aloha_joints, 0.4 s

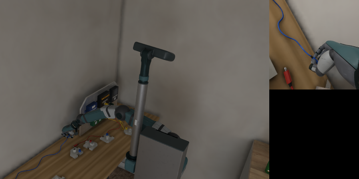R joints -91 71 53 17 -19, 44 763 855, 20 5 -98, -28 96 0, 0, tips 17 36 105, 18 57 108, 6 43 67. Torso joints 671. Base. Camera -1124 -303 2020, 81 40 -42, 48 -87 11
[-1.588, 1.237, 0.930, 0.303, -0.334, 0.00, 0.017, 0.036, 0.105, 0.018, 0.057, 0.108, 0.006, 0.043, 0.067, 0.671, 0.000, 0.000, 0.000]

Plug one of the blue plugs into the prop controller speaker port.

[-1.589, 1.215, 0.938, 0.319, -0.334, 0.00, 0.019, 0.045, 0.101, 0.021, 0.046, 0.101, 0.006, 0.043, 0.063, 0.671, 0.000, 0.000, 0.000]
